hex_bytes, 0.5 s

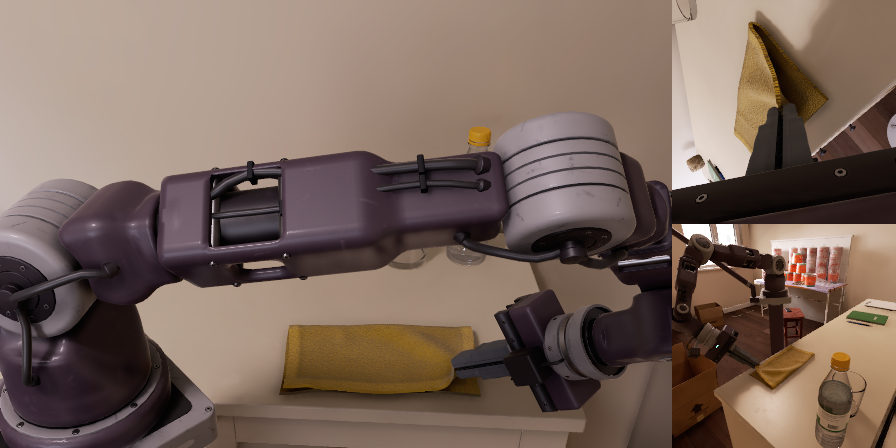R 153 515 572, -51 65 56, 44 76 -48, 2. Camera 1359, 0 50 87, 100 0 0

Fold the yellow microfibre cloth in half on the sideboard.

8068728218547FA7FCF55
